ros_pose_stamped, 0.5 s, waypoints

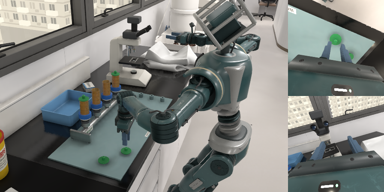R 496 -429 1191, 100 1 -1, 1 -100 1, 72. L 300 379 927, 0 -1 -100, -31 95 -1, 29. Base. Camera -269 1227 1662, 44 -77 -45, -86 -51 3
right_pose: {position: {x: 0.4959, y: -0.4287, z: 1.1914}, orientation: {x: 0.711, y: 0.007, z: 0.704, w: 0.002}}
right_gripper: {position: 0.0722}
left_pose: {position: {x: 0.2999, y: 0.3790, z: 0.9272}, orientation: {x: 0.155, y: -0.988, z: 0.006, w: 0.001}}
left_gripper: {position: 0.0293}
base: {forward: 0.0000, left: 0.0000, turn_left: 0.000}

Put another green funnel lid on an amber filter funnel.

left_pose: {position: {x: 0.3005, y: 0.3786, z: 0.8869}, orientation: {x: 0.155, y: -0.988, z: 0.006, w: 0.001}}
base: {forward: 0.0000, left: -0.0001, turn_left: 0.000}
